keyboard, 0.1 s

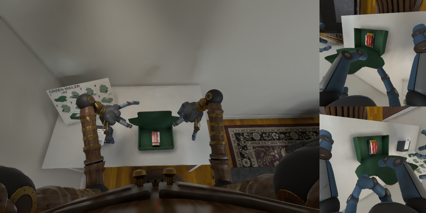R 114 874 376, -52 85 -6, -60 -31 74, 94, tips 0 -139 163, 35 0 179, 0 -25 113, -35 0 179. L -202 873 364, 52 85 -2, -53 31 -79, 195, tips 0 137 164, 35 0 179, 0 -138 162, -35 0 179. Base. Camera 1140, 0 88 48, 100 0 0

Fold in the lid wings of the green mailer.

R> a1 f5 w19 x1 L> d11 f6 w20
